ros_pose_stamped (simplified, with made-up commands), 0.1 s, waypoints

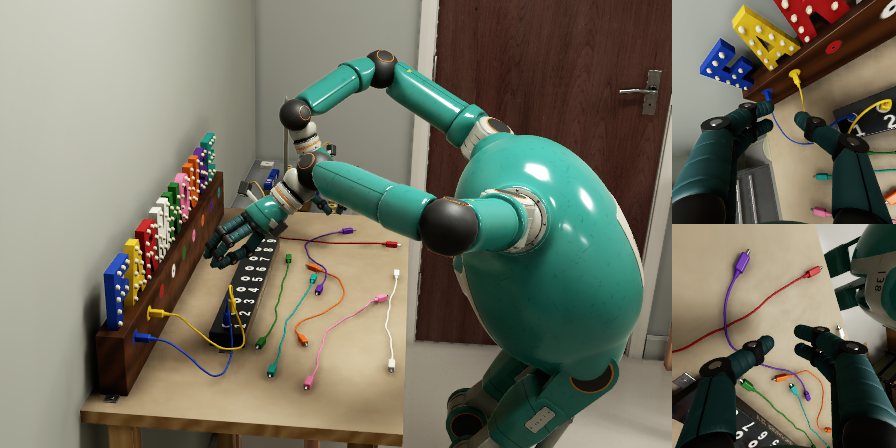R 437 -111 957, -41 5 -91, -82 42 39, 22, tips 0 -20 145, 12 19 147, -12 19 147. L 599 394 1046, 70 28 -66, -27 -75 -60, 22, tips 0 20 145, 12 -19 147, -12 -20 147. Base. Camera 277 1858 1744, 7 -92 -39, -100 -9 3
right_pose: {position: {x: 0.4367, y: -0.1113, z: 0.9571}, orientation: {x: 0.521, y: -0.828, z: -0.131, w: 0.162}}
right_gripper: {position: 0.0217}
right_thumb: {thumb_x: 0.0000, thumb_y: -0.0196, thumb_z: 0.1452}
right_index: {index_x: 0.0115, index_y: 0.0191, index_z: 0.1467}
right_middle: {middle_x: -0.0115, middle_y: 0.0192, middle_z: 0.1466}
left_pose: {position: {x: 0.5988, y: 0.3944, z: 1.0465}, orientation: {x: -0.876, y: 0.249, z: -0.329, w: 0.251}}
left_gripper: {position: 0.0223}
left_thumb: {thumb_x: 0.0000, thumb_y: 0.0203, thumb_z: 0.1452}
left_index: {index_x: 0.0115, index_y: -0.0188, index_z: 0.1469}
left_middle: {middle_x: -0.0115, middle_y: -0.0195, middle_z: 0.1466}
base: {forward: 0.0000, left: 0.0000, turn_left: 0.000}

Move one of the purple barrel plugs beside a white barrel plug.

right_pose: {position: {x: 0.4340, y: -0.1616, z: 0.9519}, orientation: {x: 0.491, y: -0.834, z: -0.094, w: 0.234}}
right_gripper: {position: 0.0211}
right_thumb: {thumb_x: 0.0000, thumb_y: -0.0195, thumb_z: 0.1452}
right_index: {index_x: 0.0115, index_y: 0.0194, index_z: 0.1468}
right_middle: {middle_x: -0.0115, middle_y: 0.0194, middle_z: 0.1463}
left_pose: {position: {x: 0.5992, y: 0.3943, z: 1.0466}, orientation: {x: -0.879, y: 0.242, z: -0.326, w: 0.251}}
left_gripper: {position: 0.0225}
left_index: {index_x: 0.0115, index_y: -0.0190, index_z: 0.1468}
left_middle: {middle_x: -0.0115, middle_y: -0.0200, middle_z: 0.1468}
base: {forward: -0.0005, left: -0.0002, turn_left: 0.000}
